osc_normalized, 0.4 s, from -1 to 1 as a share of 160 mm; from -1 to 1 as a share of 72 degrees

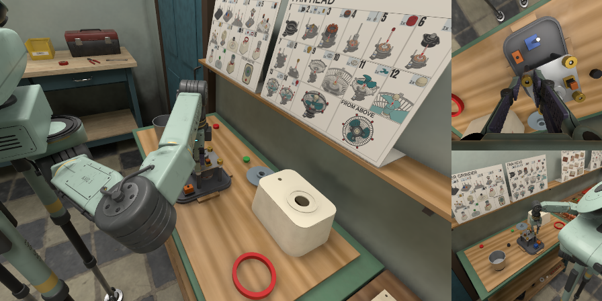R 572 -38 138, 0 0 -100, 43 90 0, 25. Base. Camera 365 -591 615, 40 71 -58, 88 -47 3

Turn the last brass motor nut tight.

[0.006, 0.002, 0.001, 0.000, 0.000, 0.696, 0.59, 0.000, 0.000, 0.000]
